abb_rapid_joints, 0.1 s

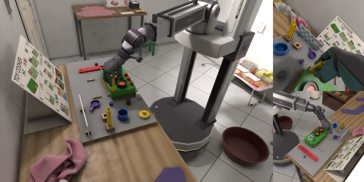R joints -7 85 81 -14 -49 23, 720 64 950, 2 -1 -100, 99 -17 2, 9, tips 15 35 121, 24 60 122, 7 58 123, -8 28 64, -17 31 56. Torso joints 695. Base. Camera 1079 712 1473, -49 -62 -61, -81 59 4
MoveAbsJ [-7.2,85.1,81.0,-14.4,-49.1,22.7], vmax, fine, tool0;
g_MoveTo 9.2;
Set_thumb [15.0,34.7,121.4];
Set_index [23.7,59.6,122.3];
Set_middle [6.6,58.3,122.9];
Set_ring [-7.9,28.3,63.9];
Set_little [-16.8,31.0,56.1];
Set_torso [695.3];
Set_base [0.0,0.0,0.0];

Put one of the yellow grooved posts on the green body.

MoveAbsJ [-7.2,85.0,81.0,-14.4,-49.0,22.7], vmax, fine, tool0;
g_MoveTo 9.7;
Set_thumb [15.0,33.5,121.4];
Set_index [23.6,60.6,122.3];
Set_middle [6.4,59.3,122.9];
Set_ring [-7.8,28.3,64.9];
Set_little [-16.0,31.0,56.7];
